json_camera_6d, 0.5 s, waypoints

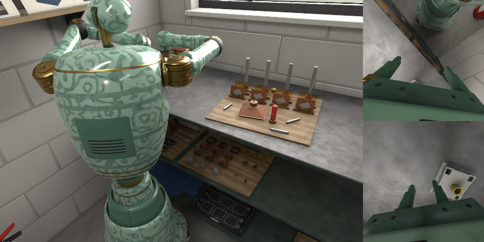R -78 -252 1391, 6 83 55, -99 -1 13, 44. L -172 -178 1232, 7 84 54, -100 5 5, 110. Base. Camera 1497, -6 -84 -54
{"right": {"position": [-0.078, -0.252, 1.391], "rotation": [-0.114, 0.557, -0.823, -0.992, -0.014, 0.127], "gripper": 0.044}, "left": {"position": [-0.172, -0.178, 1.232], "rotation": [-0.013, 0.541, -0.841, -0.998, 0.050, 0.047], "gripper": 0.110}, "base": [0.000, 0.000, 0.000]}

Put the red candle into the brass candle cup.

{"right": {"position": [0.079, -0.203, 1.277], "rotation": [-0.091, 0.548, -0.832, -0.994, 0.003, 0.110], "gripper": 0.044}, "left": {"position": [-0.172, -0.178, 1.231], "rotation": [-0.012, 0.542, -0.840, -0.998, 0.049, 0.046], "gripper": 0.110}, "base": [0.000, 0.000, 0.000]}
